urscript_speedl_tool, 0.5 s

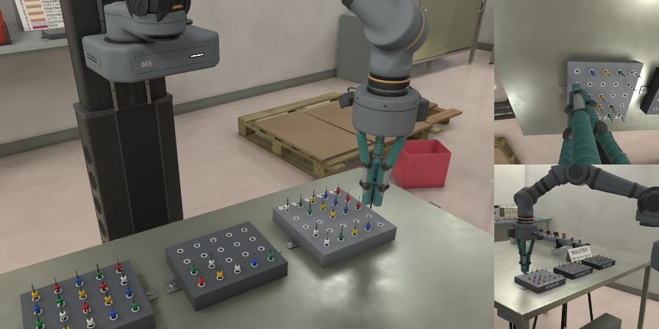R 220 415 669, 0 100 0, -29 0 -96, 6. Camera 484, -1 46 89, 100 1 0

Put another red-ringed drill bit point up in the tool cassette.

speedl(in_tool([-0.108, 0.095, -0.052, 0.00, 0.00, 0.00]), a=5)
rq_move(255)
